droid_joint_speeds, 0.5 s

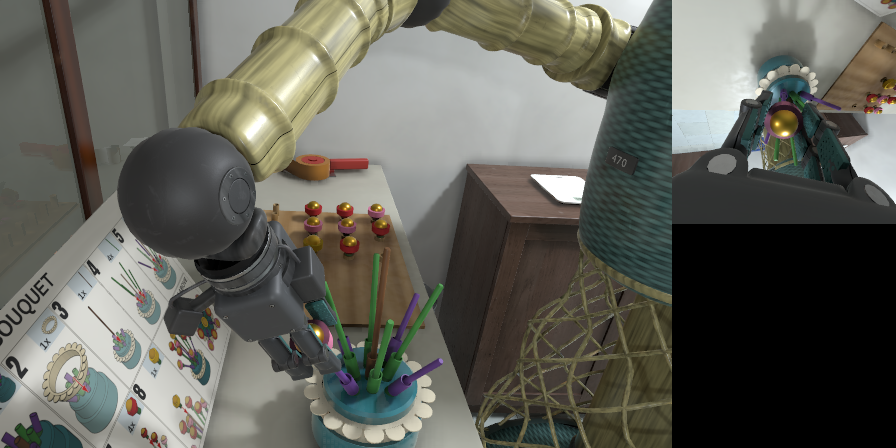R joints 105 -14 57 56 -43 -100 67, 718 239 999, -42 -31 -85, -6 -93 37, 40. Torso joints 676. Base. Camera 778 611 1324, -18 -87 -45, -98 17 6

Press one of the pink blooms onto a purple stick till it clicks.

[0.00, 0.02, -0.02, 0.08, 0.00, 0.06, 0.02, 0.73, 0.000, 0.000, 0.000, 0.000]
